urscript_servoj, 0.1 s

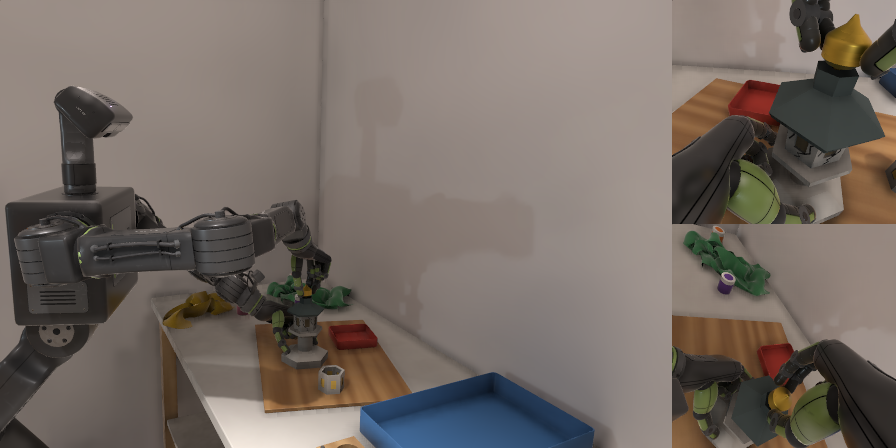R joints 98 23 -93 95 -96 54 -155, 501 40 187, -2 3 -100, 63 78 1, 26, tips 15 28 124, 23 70 125, 6 68 125, -9 41 58, -22 41 52. L joints 44 37 -73 119 2 -74 127, 490 58 39, 38 -56 -74, -84 -54 -2, 47, tips 21 -5 124, 17 -91 125, 6 -44 72, -10 -41 64, -21 -40 58. Torso joints 384. Base. Camera 394 -1138 569, 15 97 -18, 99 -14 3
servoj([1.7053, 0.4093, -1.6251, 1.6539, -1.6793, 0.9393, -2.7028]) # right
rq_move(186) # right
set_thumb([0.015, 0.028, 0.124]) # right
set_index([0.023, 0.070, 0.125]) # right
set_middle([0.006, 0.068, 0.125]) # right
set_ring([-0.009, 0.041, 0.058]) # right
set_little([-0.022, 0.041, 0.052]) # right
servoj([0.7665, 0.6491, -1.2672, 2.0732, 0.0373, -1.2882, 2.2103]) # left
rq_move(129) # left
set_thumb([0.021, -0.005, 0.124]) # left
set_index([0.017, -0.091, 0.125]) # left
set_middle([0.006, -0.044, 0.072]) # left
set_ring([-0.010, -0.041, 0.064]) # left
set_little([-0.021, -0.040, 0.058]) # left
set_torso([0.384])
set_base([0.000, 0.000, 0.0000])

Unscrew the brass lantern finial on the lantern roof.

servoj([1.7041, 0.4077, -1.6260, 1.6487, -1.6787, 0.9414, -2.7034]) # right
rq_move(183) # right
set_thumb([0.015, 0.027, 0.124]) # right
set_ring([-0.010, 0.041, 0.057]) # right
set_little([-0.022, 0.041, 0.053]) # right
servoj([0.7605, 0.6449, -1.2752, 2.0565, 0.0446, -1.2823, 2.2076]) # left
rq_move(169) # left
set_thumb([0.015, -0.012, 0.124]) # left
set_index([0.015, -0.082, 0.125]) # left
set_middle([0.006, -0.044, 0.069]) # left
set_ring([-0.010, -0.041, 0.060]) # left
set_little([-0.021, -0.040, 0.055]) # left
